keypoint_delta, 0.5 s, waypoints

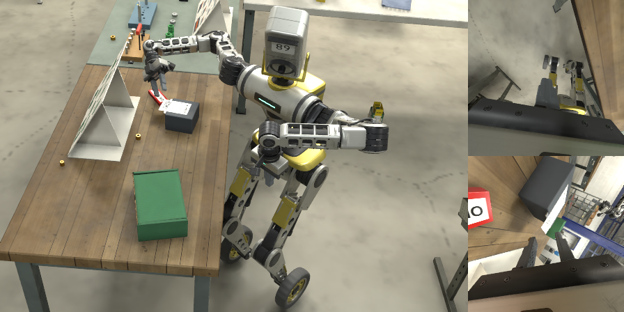R -208 1237 1842, 28 39 -88, 66 -74 -13, 36. L 192 1147 1243, 12 98 13, -71 -1 70, 0. Base. Camera 2199, 5 65 76, 100 -7 0

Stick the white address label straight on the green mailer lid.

R516523450 L500500500 B500500500
